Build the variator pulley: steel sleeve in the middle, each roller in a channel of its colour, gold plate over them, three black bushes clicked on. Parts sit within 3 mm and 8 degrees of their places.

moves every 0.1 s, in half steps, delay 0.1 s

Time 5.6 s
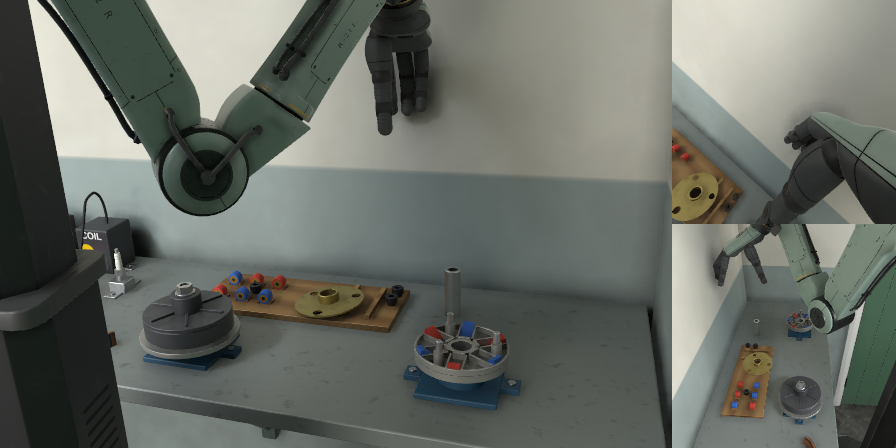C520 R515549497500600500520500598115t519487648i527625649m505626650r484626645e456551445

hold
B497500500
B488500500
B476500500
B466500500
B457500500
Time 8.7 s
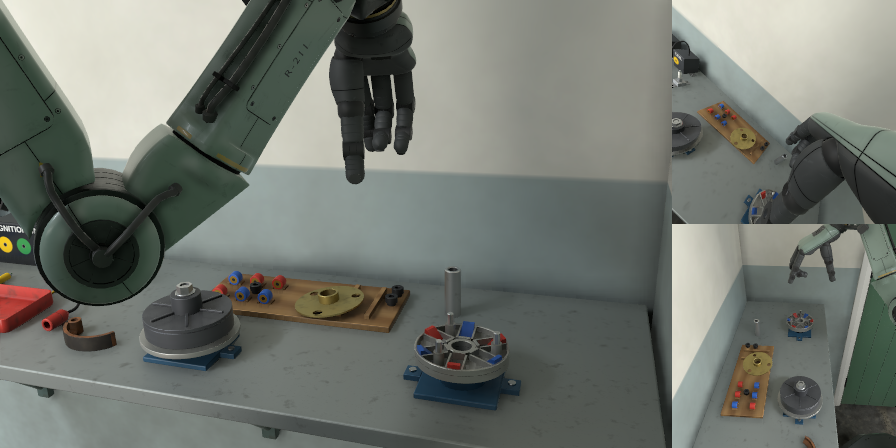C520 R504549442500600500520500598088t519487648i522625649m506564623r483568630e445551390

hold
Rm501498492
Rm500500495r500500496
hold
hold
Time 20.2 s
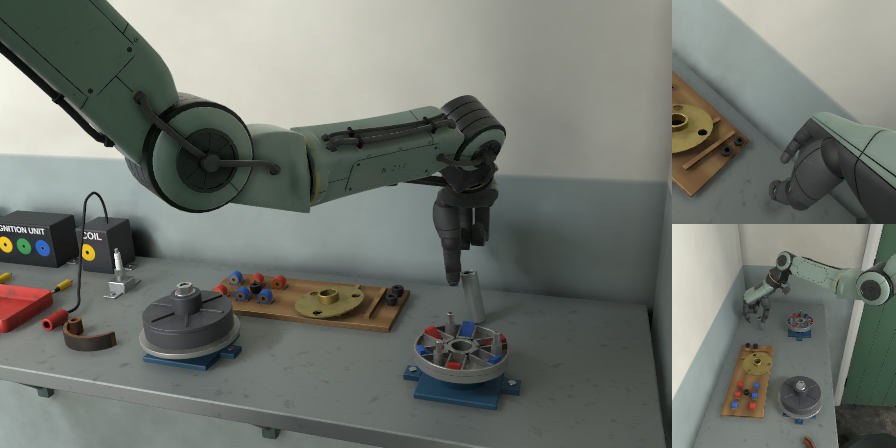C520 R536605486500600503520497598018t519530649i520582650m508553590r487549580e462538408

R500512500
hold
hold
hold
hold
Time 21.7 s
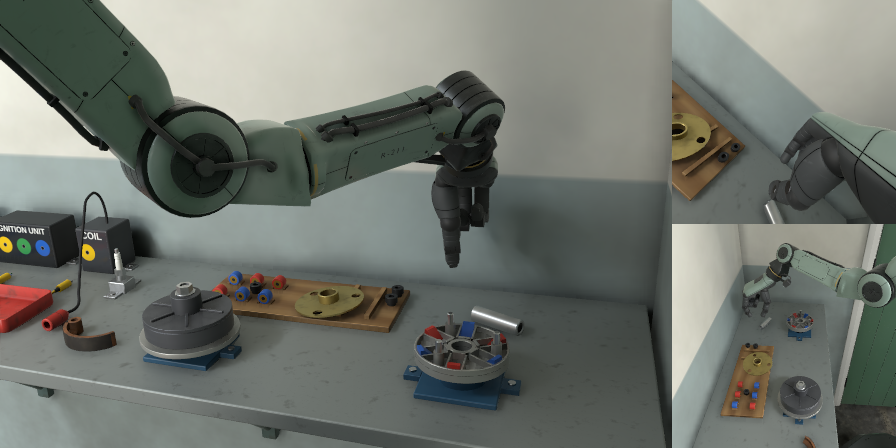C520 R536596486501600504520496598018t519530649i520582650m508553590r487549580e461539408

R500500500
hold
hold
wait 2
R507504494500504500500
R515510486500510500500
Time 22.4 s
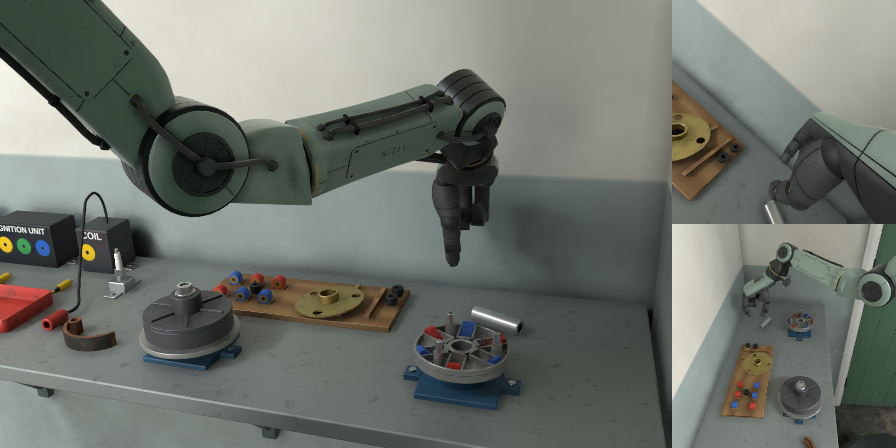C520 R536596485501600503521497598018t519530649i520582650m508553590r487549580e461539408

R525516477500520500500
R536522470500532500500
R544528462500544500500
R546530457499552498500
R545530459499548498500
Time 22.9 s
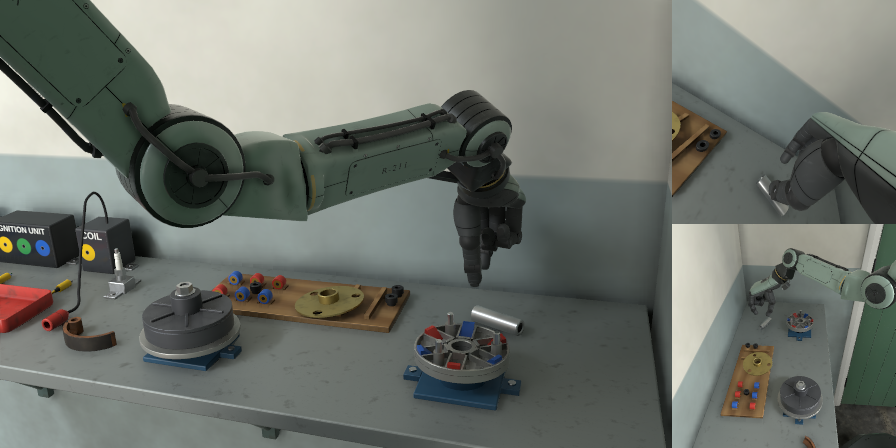C520 R547603476501600503552497585018t519530649i520582650m508553590r487549580e459541404

R540524465499538498500
R531518475499524498500
R519512485499512498500
R508504492
R501500498499502498500
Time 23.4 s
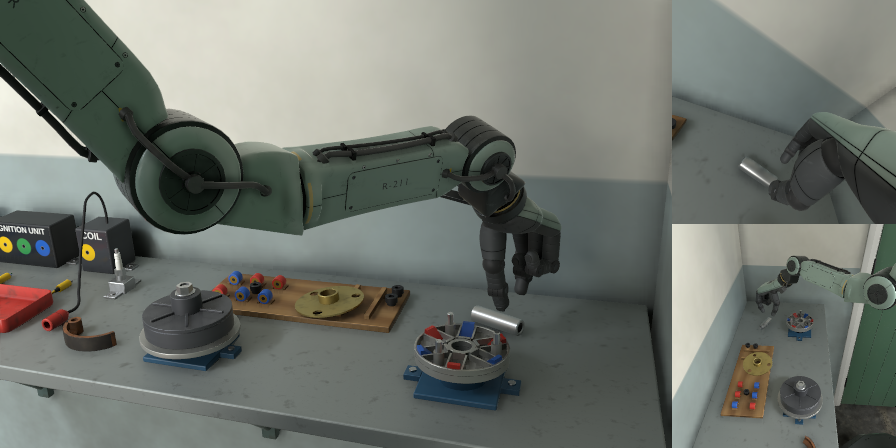C520 R554607470502600503569497573018t519530649i520582650m508553590r487549580e460541403

hold
hold
hold
hold
hold
R500512500
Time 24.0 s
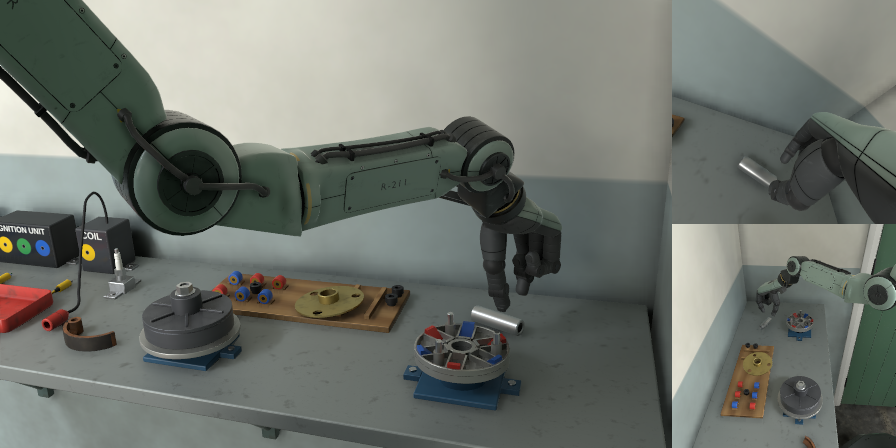C520 R554607470503600503569496572018t519530649i520582650m508553590r487549580e459541403

R500526500
R501534502
R501538502
R501536502
R500530500
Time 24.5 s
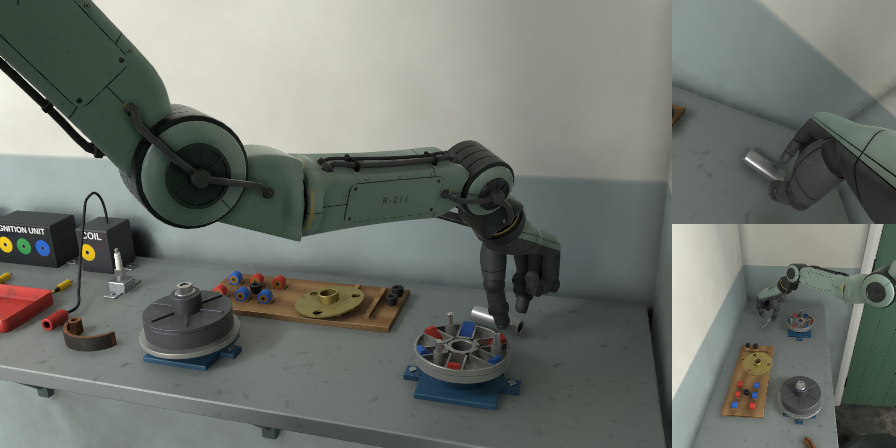C520 R554617470502600502569497572018t519530649i520582650m508553590r487549580e462539404

R500516500
hold
hold
Rt500503500
Rt500506500i500497500
hold
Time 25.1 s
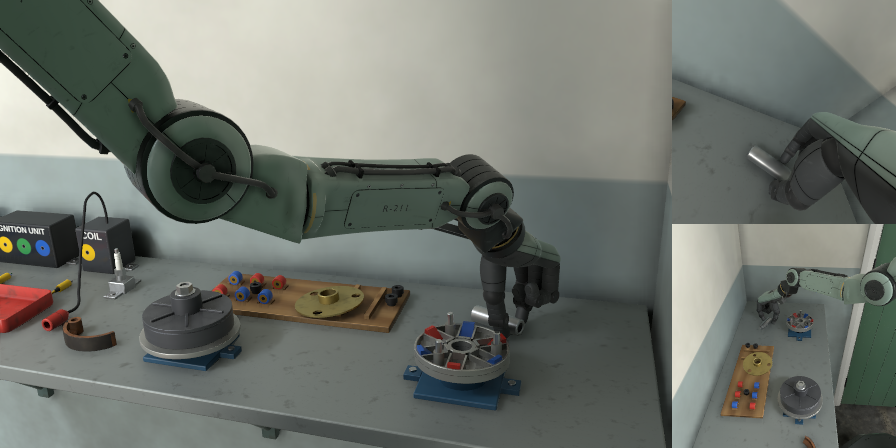C520 R554619470503600503569496572016t519531649i520582650m508553590r487549580e462539405

Rt500505500i500496500
Rt500504500i500496500
Rt500504500i500501500
Rt500504500
Rt500502499i500497499m500500499
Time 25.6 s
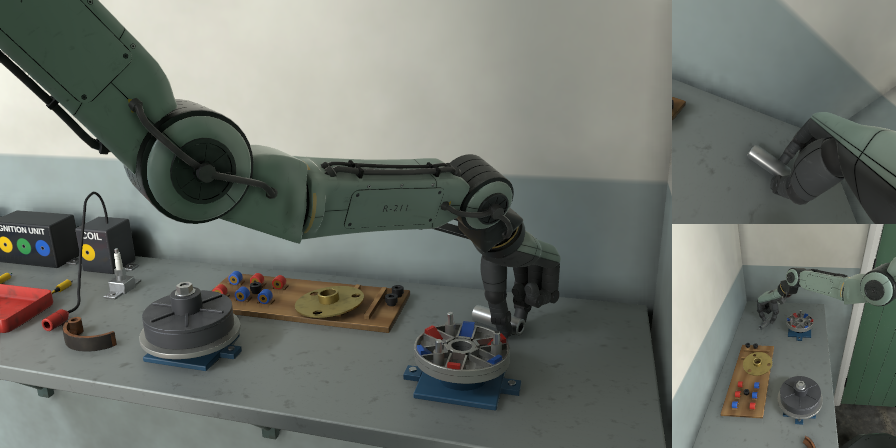C520 R554619470503600503569496572008t519538649i520579650m508552590r487549580e462539405

Rt500504498i501491498m500500497r500500497
Rt500505498i501490498m500499496r500500496
Rt501506498m500500496
Ri501494499m500500496r500500497
R498498501m500500496r500500497
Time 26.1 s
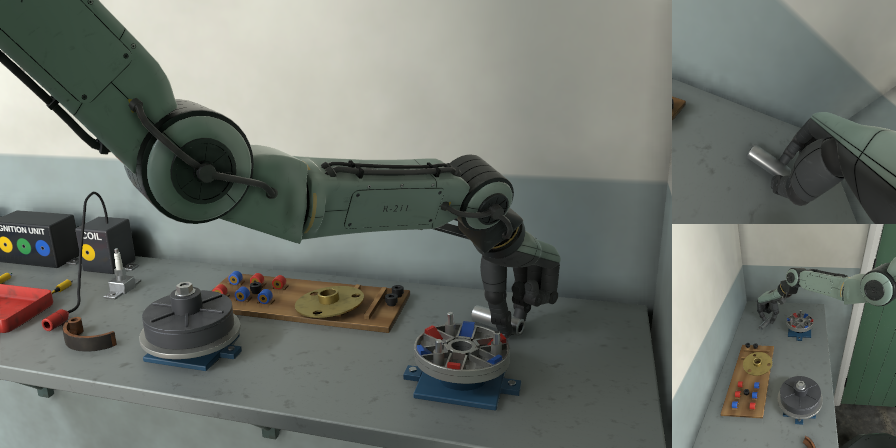C520 R554619470503600503569496572007t519538648i521577650m508552585r487549576e462539405

R498496501m500500496r500500497
R498494501m500500496r500500497
R498494501m500500496r500501497
hold
R499490502m500500497r500501497
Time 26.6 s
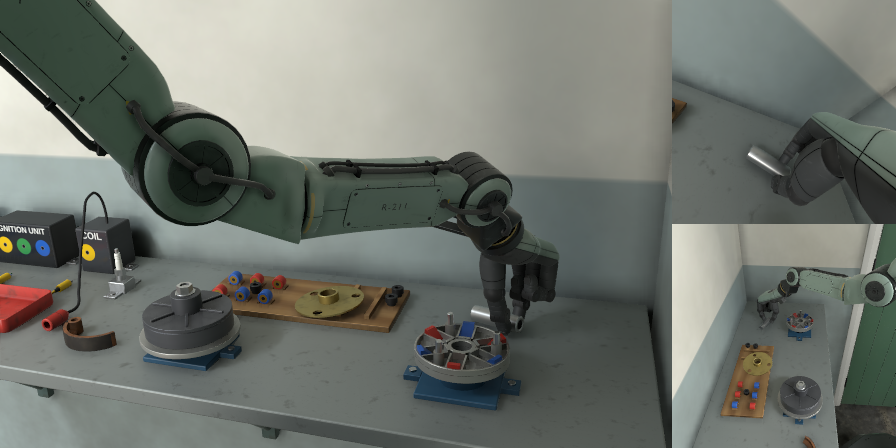C520 R554618470503600502569496572007t520539648i521577650m508552579r487550571e462539404

R497480505
R493474506m500501498r500501497
R488474509
R487474512
R485474514
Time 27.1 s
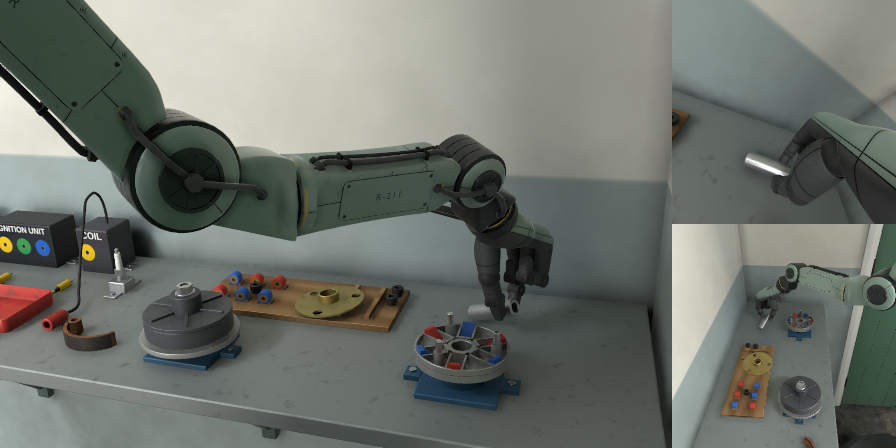C520 R552612472503600503569496572007t520539648i521577650m508553576r487551568e459541404

R482476517
R478480520
R477484523
R477488523m500501499r500501500
R477492523t500502500i500498500
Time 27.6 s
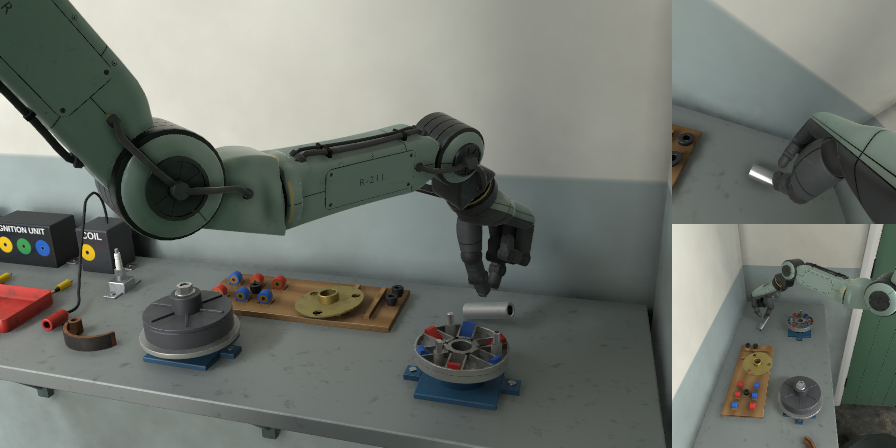C520 R546606478503600503569496572000t520544647i522572649m508553576r487551567e455543405

R480498520t499494502i499504501m500499514r500497512
R489500511t499497502i499501502
Rt499500501i500500501
Ri500497501
Rt500504500i501494500
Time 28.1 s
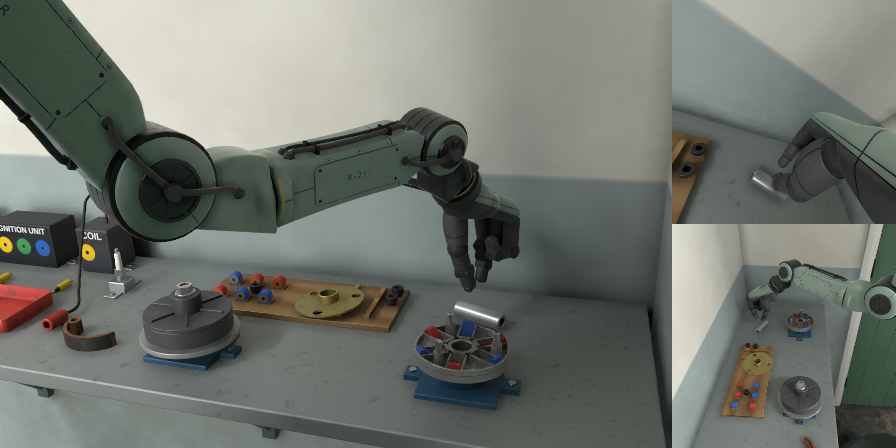C520 R543606481503600502569496572000t520543648i521572650m508552590r487548579e453544406

Rt500503500
Rt500503501i501493500
Rt500503500i501494500
R497502503497500497500t500495500i499505499
R493506506492500492500t500491500i499510499
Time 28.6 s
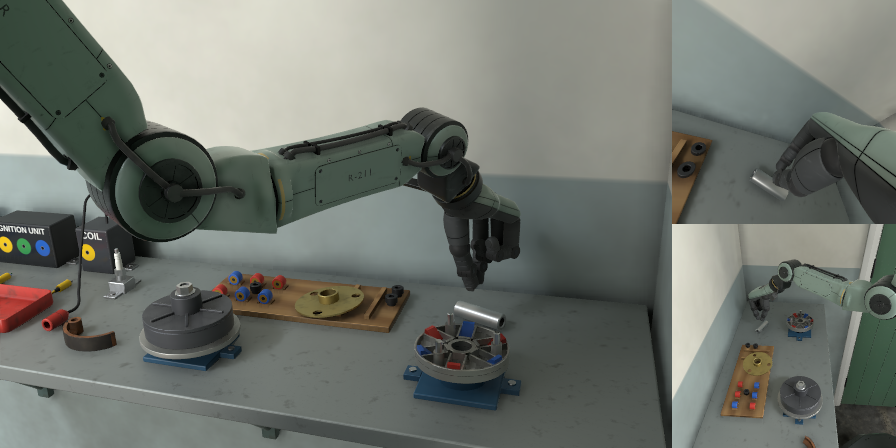C520 R543606481503600502569496572000t520547649i522565651m508553590r487548579e453544406

R486512510483500484500t500487500i498514499
R481516515474500474500t500488500i498513500
R480518518469500469500
R480516518469500467500
R482518517469500467500t500498500
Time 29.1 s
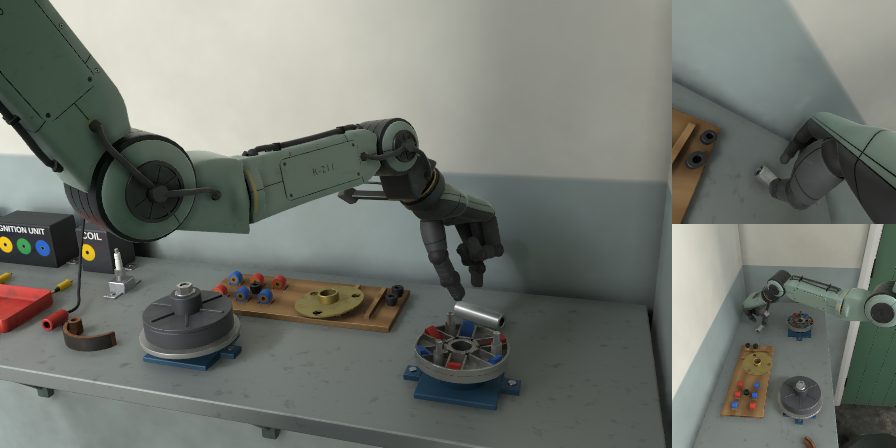C520 R539610484527594479568497573017t520531649i520581650m508553590r487548579e445545411

R485520514471500468500i500501500
R487522512471500470500
R490524509474500474500
R499524502483500482500
R507524494491500490500
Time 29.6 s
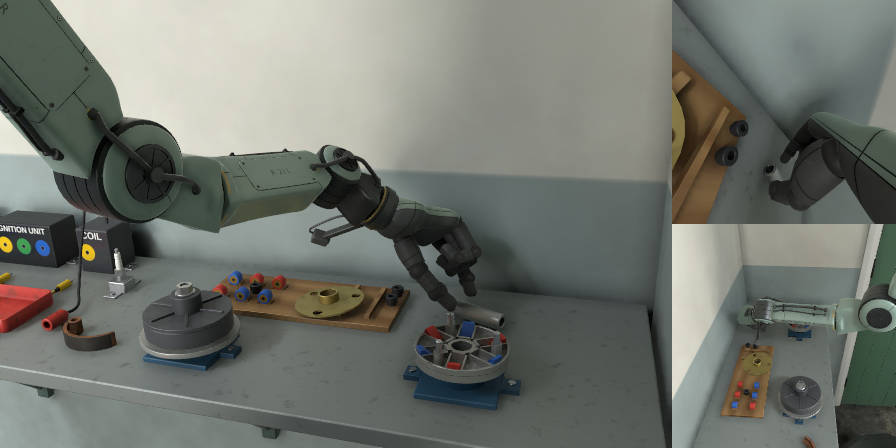C520 R537615486548578459568497574018t519530649i520582650m508553590r487548579e442543418

R510520491
R508512492
R505506495
R503504497
hold
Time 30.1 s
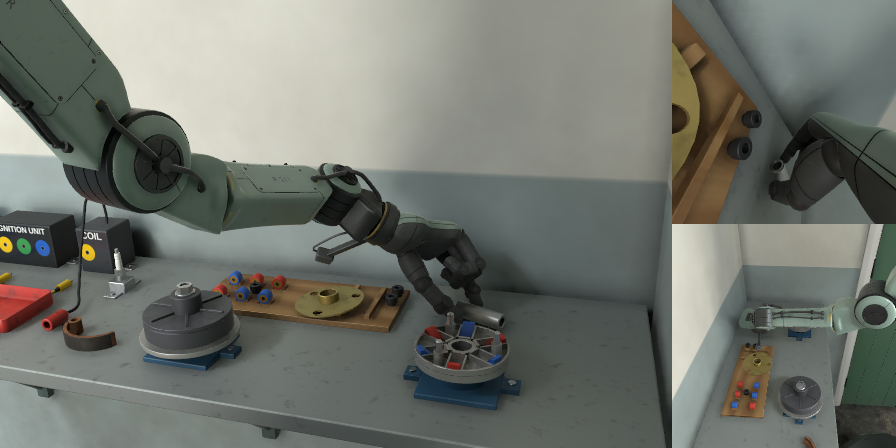C520 R539619484550575457568497574018t519530649i520582650m508553590r487548579e444542420

hold
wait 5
Rt500502500i500498500
Rt500505500i500495500
hold
Rt500504500i501495500
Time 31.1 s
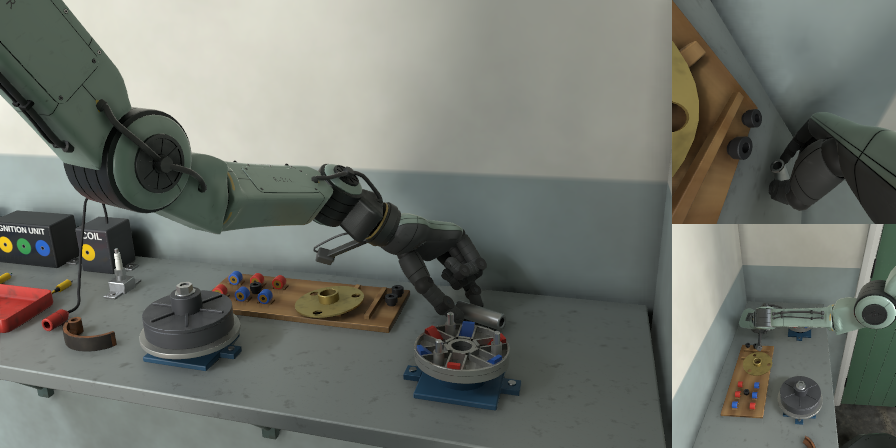C520 R540619484550575457568497574014t520533649i520579650m508553590r487548579e444542420

Rt500504500i501495500
Ri500499500
Rt500499500i500498500
Rt501507498i501491498m500500498r500500499
Rt501515496i502483495m500499496r500500496
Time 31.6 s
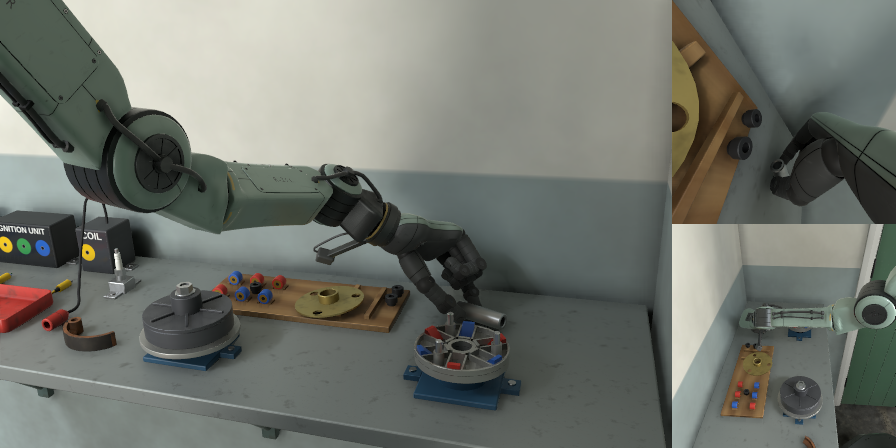C520 R539619484550575457568497574009t519536649i521577651m508553590r487548579e444542420

Rt502520494i503480493
Rm500500496r500500496
R502496499503502503500t502521493i503480493m500500496r500500497
R504490499509504510500m500500496r500500497
R508484498517508516500m500500496r500501497
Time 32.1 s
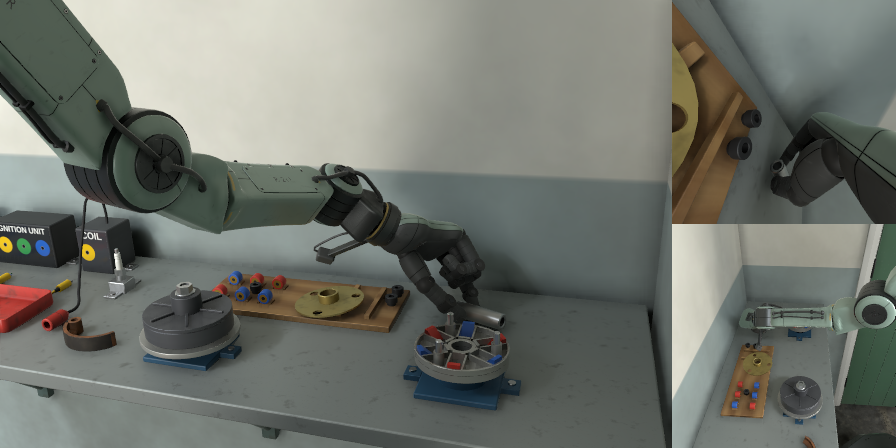C520 R540619484548577458569497573007t519537648i521574650m508552584r487548574e444542420

R513480494524512521500t502520494m500500496r500501497
R518472491530514527500
R522470490536516534500m500500496r500501497
R526470487542516534500
R526472483544518532500
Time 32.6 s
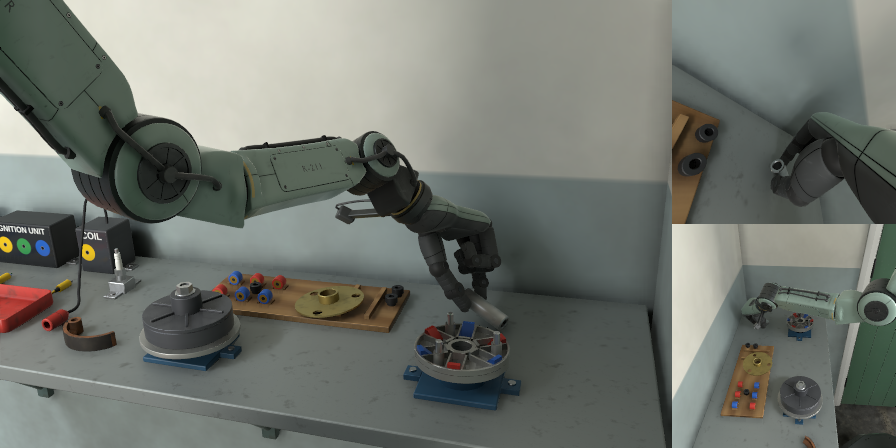C520 R543613483521595478578497563007t519537648i521574650m508552578r487550570e450543413

R525478477544518532500m500501498r500502498
R524482475545518529500
R521484472546518527500
R520488468546518527500
R520494466548518527500
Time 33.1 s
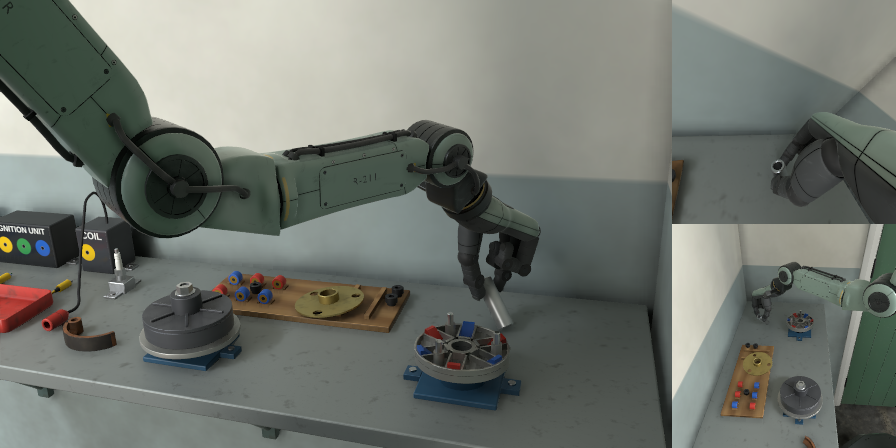C520 R548608478492598519588498547007t519537648i521574650m509553576r487552567e456543403

R516498467550518524500
R512502468547516521500
R510504468544516517500
R507506471539514515500
R505506478532512510500
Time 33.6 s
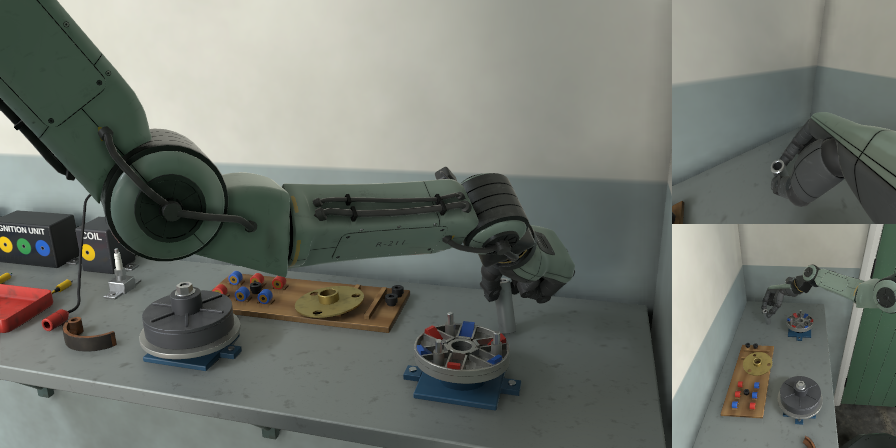C520 R552607471480579558594499533007t519537648i521574650m509553576r487552567e458544395

R505502486520508507500
R500502492511504503500
R499500496506502500500
R500500500502502501500
R500500500
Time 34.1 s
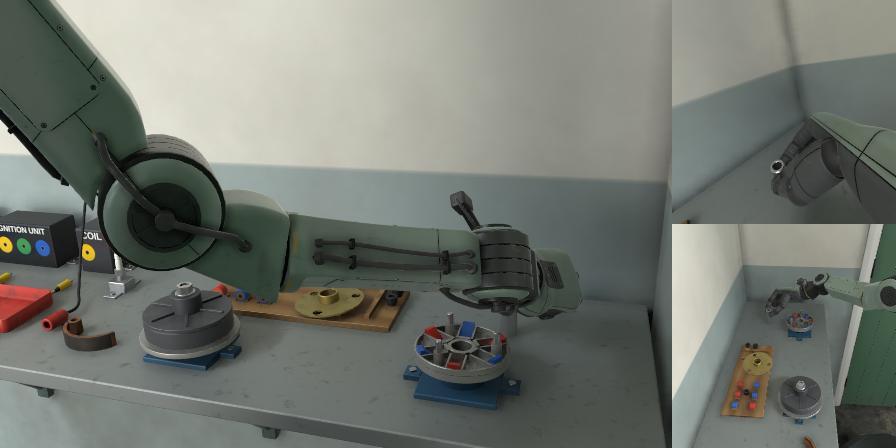C520 R553608468480566573596500527007t519537648i521574650m509553576r487552567e458544392

Rt504520494m500501500
hold
hold
hold
hold
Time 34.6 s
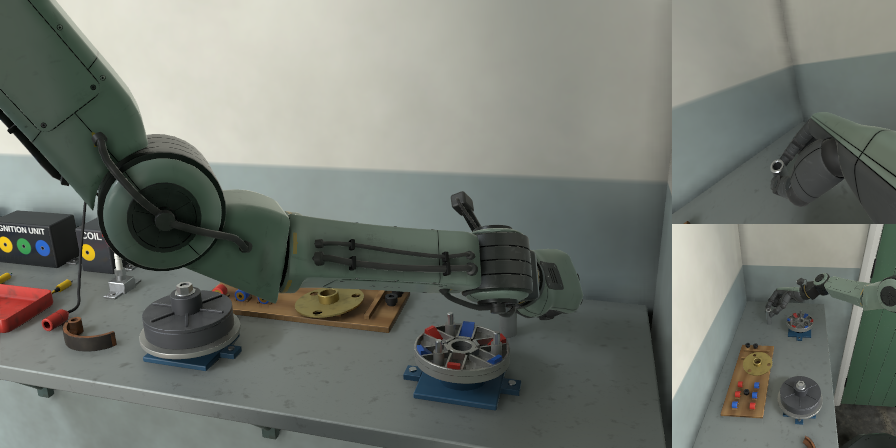C520 R553608468480566573597500526008t520537648i521574650m509554576r487552567e458544392

hold
Rt502515496i502486496
Rt501504499i501496499
Rt500499500i500501500
hold
Rt500499500
Rt500499500i500500499
Rt500497500i499503500
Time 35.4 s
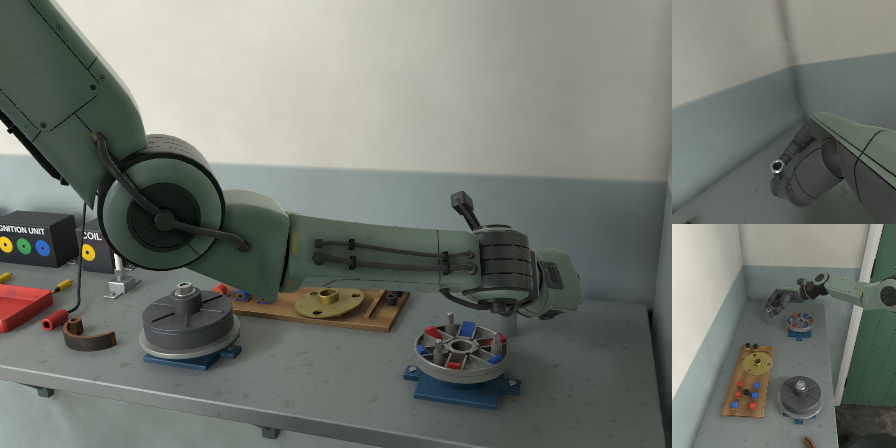C520 R553608468480566573597500526011t519535649i521576650m509554576r487552567e458544392

Rt500494500i499507500m500500502r500498504
Rm500498508r500497507
Rt500497500m500499505r500497509
Ri500501500m499498509r500499507
Rm499500506r500500505
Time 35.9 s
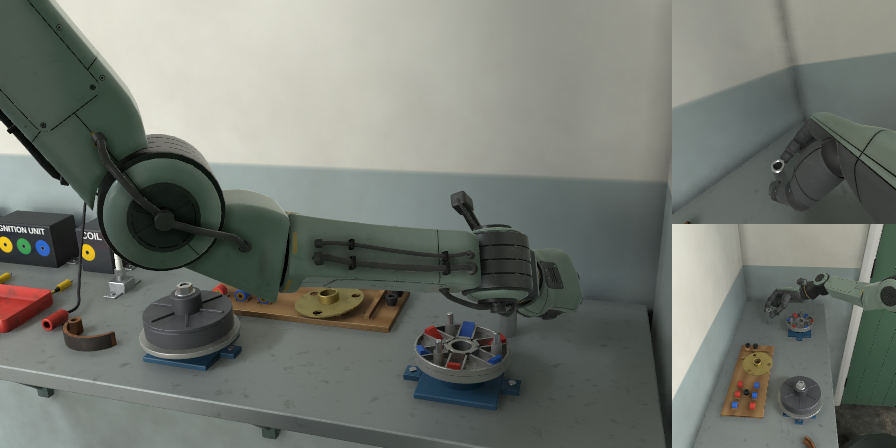C520 R553608468480566573597500526019t519530649i520583650m509553581r487549574e458544392

Ri500499500m499500506r500500503
R499498502491500496500m500500503r500500502
R497496505480502495500m500500503
R495496505473504493500r500500501
R495496505468506490500
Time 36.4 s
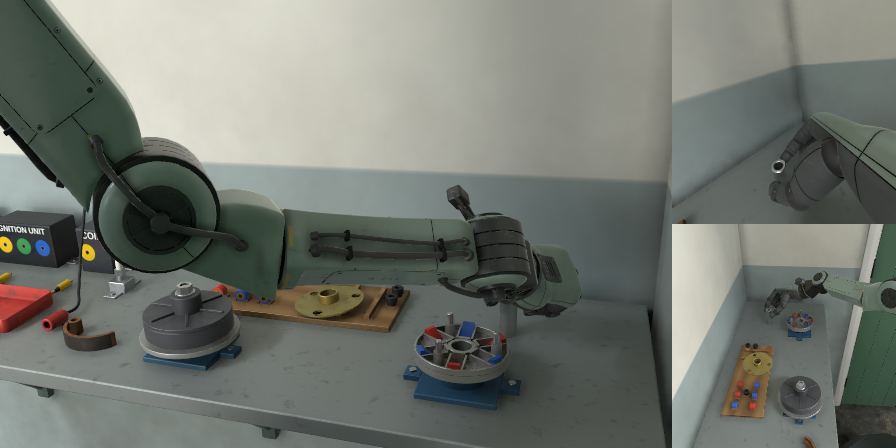C520 R553608468483573566597500525018t519530649i520583650m508552589r487549579e455546393

R498496507466506490500
R498496507464506491500
R498496507463506491500
R498498509461506492500
R498498509458506490500
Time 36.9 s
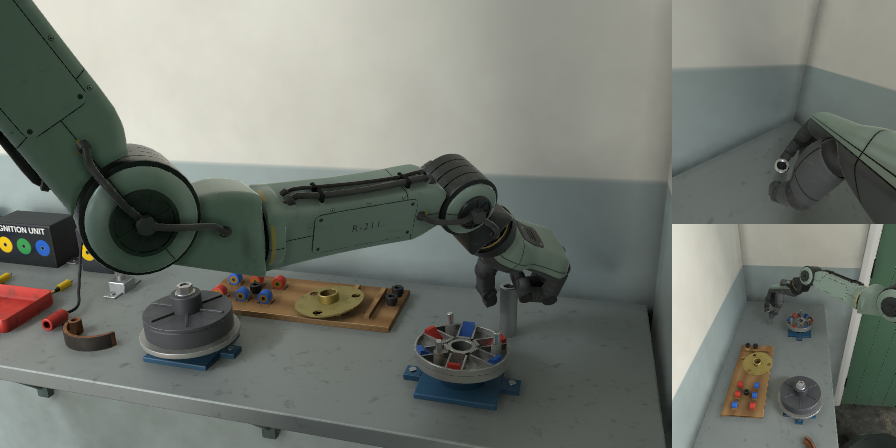C520 R552607469494592538598498520018t519530649i520583650m508552590r487548580e451547399

R498496509456506491500
R498498509456506491500
R498498509467504492500
R497500505479502497500
R499500502487502499500
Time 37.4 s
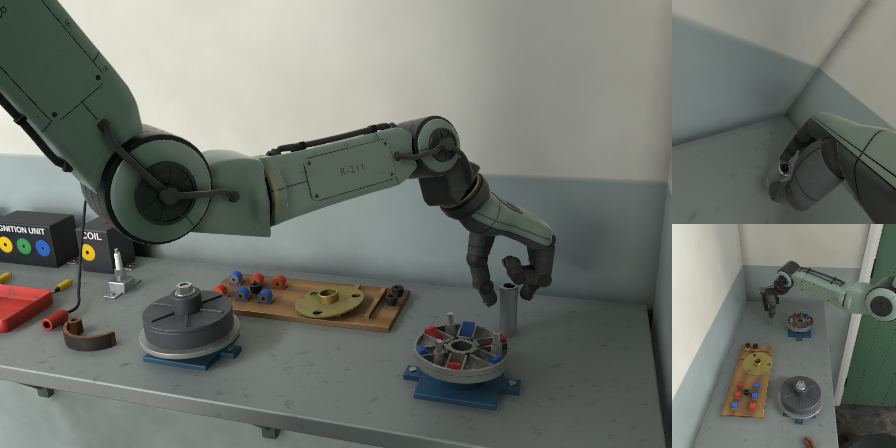C520 R552607470503600506599496515018t519530649i520583650m508552590r487548580e452544407

R500500500
hold
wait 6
Rt500502500i500497500
Rt500505500i500494500
hold
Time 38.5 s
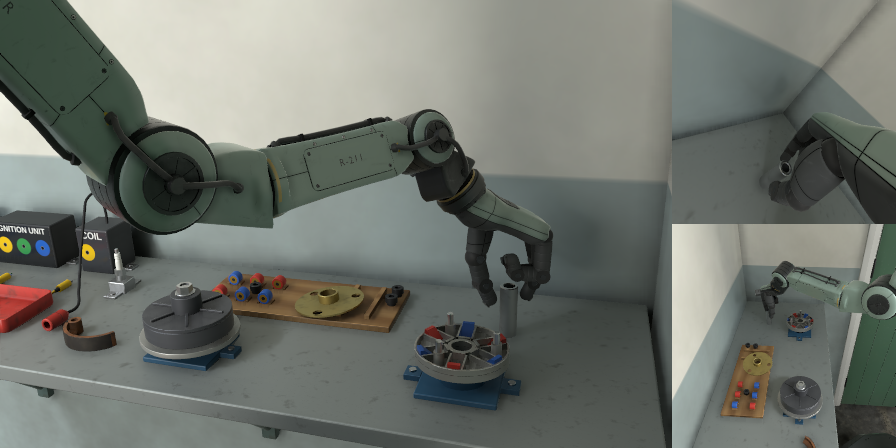C520 R552607470503600501599497515018t519530649i520582650m508552590r487548580e453543409

Rt500504500i500494500
Rt500504500i501494500
Rt500504500i501494500
Rt501500500i500497499
Rt501507498i501491497m500500498r500500498
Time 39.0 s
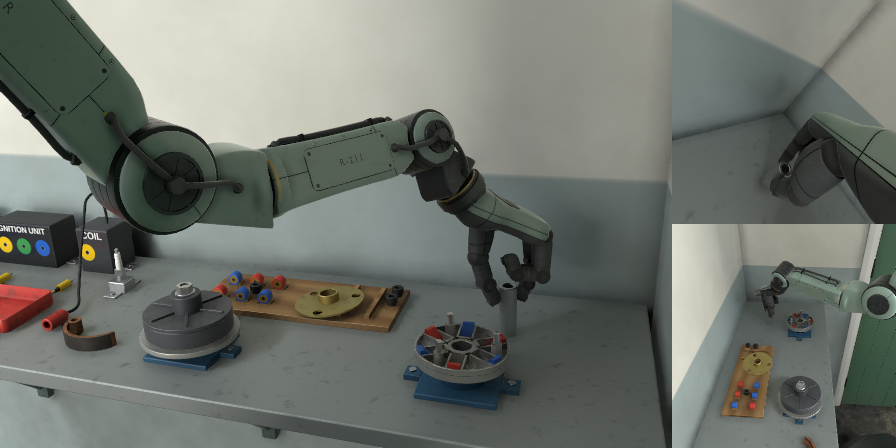C520 R552607470503600501599497515009t519535649i521575651m508552590r487548580e453543409

Rt501515496i502484495m500499496r500500496
Rt502520494i503482494
R500496500i503482494m500500496r500500496
R500486500t502520494i503481494m500500496r500500497
R497470497m500500496r500500497
